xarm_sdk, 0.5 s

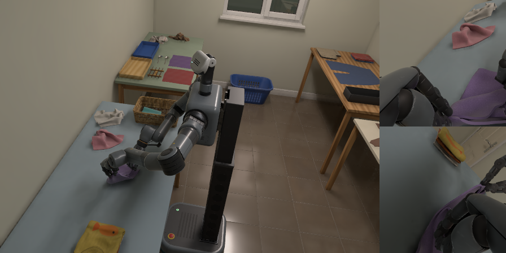R 391 129 848, 18 1 -98, 25 97 5, 0, tips 17 45 122, 24 56 125, 6 50 125, -13 52 121. L 465 273 928, -9 -15 -98, -86 50 0, 0, tips 14 -34 123, 24 -49 125, 6 -49 125, -13 -47 121. Base. Camera -18 1423 2098, 7 -82 -57, -98 -15 9
right.set_servo_cartesian([391.4, 129.3, 847.8, 177.0, 10.0, 164.9])
right.set_gripper_position(0)
right.move_thumb(17.1, 44.6, 121.8)
right.move_index(24.3, 55.6, 124.9)
right.move_middle(5.6, 50.2, 124.7)
right.move_ring(-13.0, 51.5, 121.1)
left.set_servo_cartesian([465.2, 272.7, 927.5, 179.9, -10.3, -120.2])
left.set_gripper_position(0)
left.move_thumb(13.9, -34.3, 123.4)
left.move_index(23.7, -49.4, 124.6)
left.move_middle(5.6, -49.5, 124.5)
left.move_ring(-12.6, -47.4, 121.3)
base.move(0.0, 0.0, 0.0)

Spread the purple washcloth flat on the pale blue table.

right.set_servo_cartesian([393.5, 105.9, 865.0, 176.7, 3.9, 159.0])
right.set_gripper_position(465)
right.move_thumb(16.3, 11.0, 122.4)
right.move_index(26.5, 82.5, 124.9)
right.move_middle(5.6, 78.9, 125.8)
right.move_ring(-15.3, 81.0, 121.4)
left.set_servo_cartesian([480.8, 271.0, 961.2, 180.3, -10.5, -116.8])
left.set_gripper_position(5)
left.move_thumb(20.8, -65.9, 109.6)
left.move_index(21.7, -30.8, 115.7)
left.move_middle(5.6, -40.6, 120.0)
left.move_ring(-13.1, -47.1, 121.2)
base.move(-0.1, 0.0, 0.0)
